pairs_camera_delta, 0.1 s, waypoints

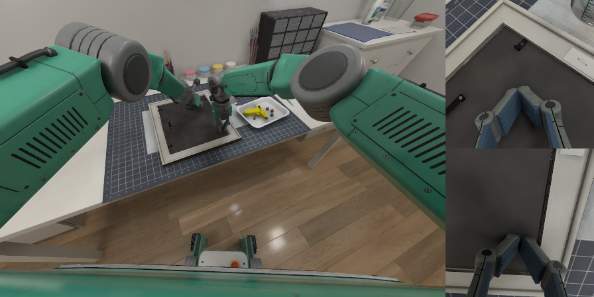R -2 -92 688, 1 62 78, 96 -22 16, 4. L -130 -233 794, 16 -5 99, 97 20 -14, 0. Base. Camera 1279, 0 -61 -79

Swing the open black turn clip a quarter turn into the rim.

R: position x=-3 y=+4 z=+12 rotation rx=+0.4 ry=+0.5 rz=+1.5 grip=-4 | L: position x=+3 y=+10 z=+7 rotation rx=-1.1 ry=+0.9 rz=+0.6
